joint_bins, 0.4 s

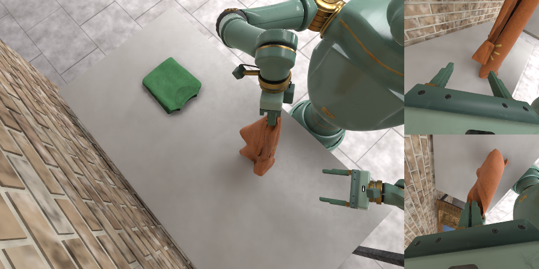R joints 107 27 -56 92 152 -137 0, 460 -86 1305, 16 33 -93, -81 -50 -31, 3. L joints 41 75 -48 139 76 -35 16, 410 155 1072, 50 -73 -47, -82 -57 1, 80. Torso joints 364. Base. Camera 729 3 1979, -16 -26 -95, -74 67 -6

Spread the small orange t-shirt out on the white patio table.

140 124 112 130 116 125 97 12 128 128 128 128 128 128 128 185 128 128 128 128
